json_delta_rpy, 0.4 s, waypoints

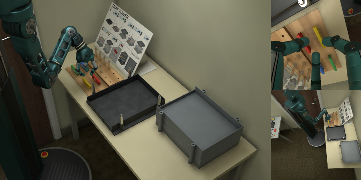R 250 273 135, 2 -1 -100, -96 26 -3, 30, tips 0 -23 152, 20 12 152, -20 12 152. Base. Camera 650 -1141 1363, -7 73 -68, 100 10 0

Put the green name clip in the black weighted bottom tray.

{"arm": {"position": {"x": -18.1, "y": 25.4, "z": -15.1}, "rotation": {"roll": 0.4, "pitch": 1.2, "yaw": 0.0}, "thumb": {"thumb_x": 0.0, "thumb_y": -0.1, "thumb_z": 0.0}, "index": {"index_x": -0.2, "index_y": -0.3, "index_z": 0.0}, "middle": {"middle_x": 0.2, "middle_y": -0.3, "middle_z": 0.0}}}
